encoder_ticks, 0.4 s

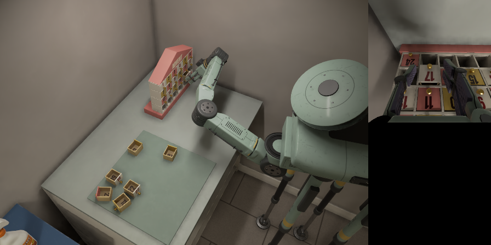R joints 9 108 87 85 -71 -87 -80, 708 -483 128, 59 -15 -79, 24 97 0, 58. Torso joints 556. Base. Camera 406 774 1255, 18 -62 -76, -97 -26 -1
2147,3277,3044,3015,1244,1053,1133,58,556,0,0,2048

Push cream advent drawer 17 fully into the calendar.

2180,3285,3058,2977,1235,1061,1141,58,555,0,0,2048
